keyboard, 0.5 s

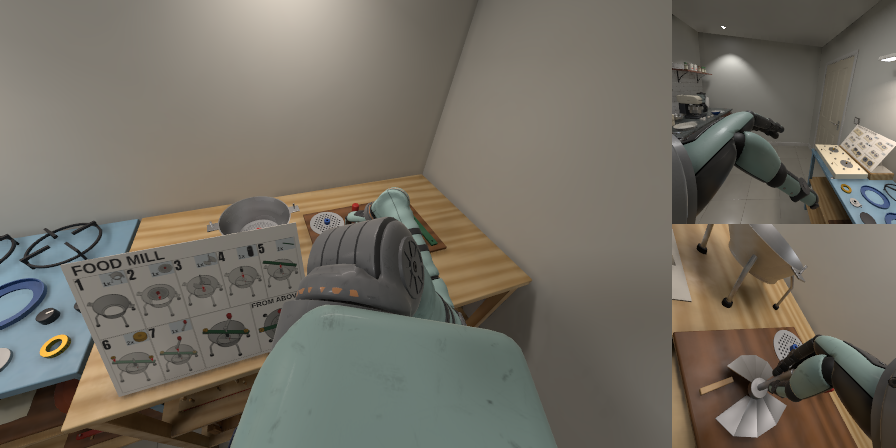R 72 543 521, -1 100 0, -72 -1 69, 4, tips 12 29 105, 18 47 105, 3 44 105. L -419 41 -263, -61 54 58, 78 27 56, 81, tips 13 10 103, 18 -89 104, 3 -89 105. Base. Head -80 43. Camera 626, 2 69 72, 100 -3 0

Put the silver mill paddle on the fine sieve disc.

R> r31 s1 q1 x4 thumb 0 5 -2 index 0 -2 -1 middle 1 -2 0
